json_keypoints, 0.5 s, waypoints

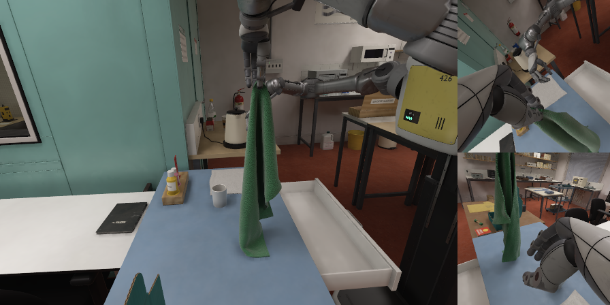R 605 -221 1101, -21 48 -85, 78 61 15, 29, tips 15 28 134, 25 73 135, 7 74 135, -11 74 131. L 678 44 1327, 0 0 -100, 12 99 0, 0, tips 17 -42 135, 25 -54 135, 6 -54 136, -11 -51 132. Base. Camera 806 680 1381, -6 -93 -36, -100 8 -4
{"right": {"points": [630.2, -278.4, 1203.6, 585.9, -236.3, 1097.4, 624.4, -206.1, 1104.9], "thumb": [14.8, 27.7, 133.8], "index": [25.2, 73.2, 135.3], "middle": [6.5, 73.6, 135.5], "ring": [-11.1, 74.0, 131.3]}, "left": {"points": [678.1, 44.3, 1446.6, 679.0, 53.7, 1326.5, 676.7, 33.8, 1326.6], "thumb": [17.1, -42.4, 134.9], "index": [24.8, -53.5, 135.5], "middle": [6.1, -53.6, 136.4], "ring": [-11.0, -51.5, 131.8]}, "base": [0.0, 0.0, 0.000]}

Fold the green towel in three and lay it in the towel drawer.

{"right": {"points": [630.2, -278.5, 1203.6, 585.9, -236.4, 1097.5, 624.3, -206.2, 1104.9], "thumb": [14.9, 28.0, 133.8], "index": [25.1, 72.7, 135.3], "middle": [6.5, 72.8, 135.5], "ring": [-11.1, 73.5, 131.3]}, "left": {"points": [678.0, 44.2, 1446.8, 678.9, 53.5, 1326.7, 676.6, 33.7, 1326.9], "thumb": [21.5, -78.3, 116.8], "index": [19.8, -33.7, 125.5], "middle": [5.4, -40.8, 129.1], "ring": [-11.0, -52.3, 131.7]}, "base": [-0.1, 0.1, 0.000]}
